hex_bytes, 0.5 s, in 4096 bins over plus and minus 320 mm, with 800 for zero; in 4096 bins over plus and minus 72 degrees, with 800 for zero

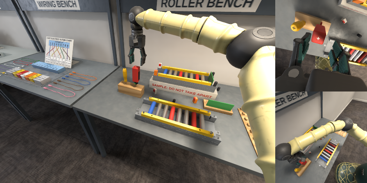R -2 272 672, 0 100 -2, 92 -1 -40, 62. Base. Camera 541, 0 61 80, 100 0 0

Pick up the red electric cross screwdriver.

8127D086C800800800725800800800
